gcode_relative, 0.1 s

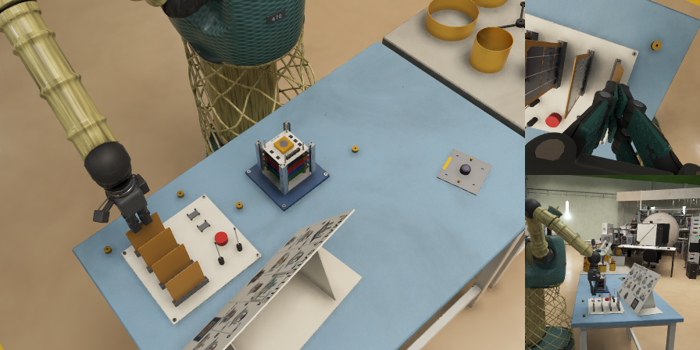R 572 -584 1005, 0 0 -100, -98 -18 0, 2. Base. Camera 1289 -559 2056, -53 22 -82, 49 87 -8

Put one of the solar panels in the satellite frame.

G91 G1 X0.3 Y0.4 Z10.3 A0.0 B0.0 C0.0 S0.0
